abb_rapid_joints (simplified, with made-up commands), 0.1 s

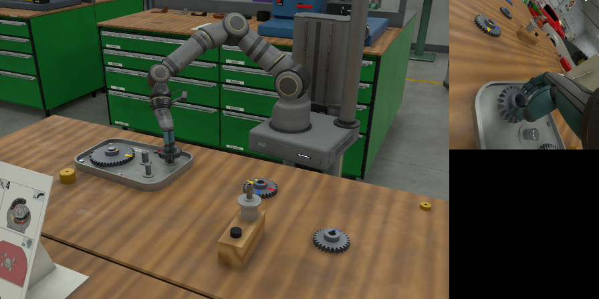R joints 80 48 58 91 -3 52 -79, 470 -198 68, 0 1 -100, 71 71 0, 34, tips 14 17 104, 19 63 105, 4 62 105. Torso joints 537. Base. Camera 1419 663 669, -74 -51 -43, -57 82 -1
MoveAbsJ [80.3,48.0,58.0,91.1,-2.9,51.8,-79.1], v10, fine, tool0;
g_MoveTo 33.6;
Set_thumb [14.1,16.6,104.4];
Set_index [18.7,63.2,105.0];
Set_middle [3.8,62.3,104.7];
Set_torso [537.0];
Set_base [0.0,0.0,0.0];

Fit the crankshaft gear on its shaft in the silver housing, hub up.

MoveAbsJ [79.8,49.5,57.0,91.7,-3.5,50.1,-79.7], v60, fine, tool0;
g_MoveTo 18.9;
Set_thumb [16.8,45.6,94.4];
Set_index [17.4,42.8,99.2];
Set_middle [4.1,52.0,101.7];
Set_base [-0.1,0.0,0.0];
